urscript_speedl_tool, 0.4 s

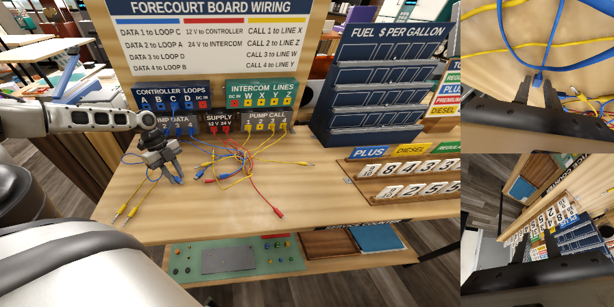R 493 231 89, 34 77 55, -85 0 52, 27. L -185 453 366, 33 91 -27, 63 0 78, 27. Base. Head 32 43. Camera 472, 0 68 73, 100 0 0

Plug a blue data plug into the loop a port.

speedl(in_tool([0.000, 0.000, 0.000, 0.00, 0.00, 0.00]), a=5) # right
rq_move(191) # right
speedl(in_tool([0.001, 0.000, 0.003, 0.00, 0.00, 0.00]), a=5) # left
rq_move(255) # left
set_base([0.000, 0.000, 0.000])
set_head([0.00, 0.00])
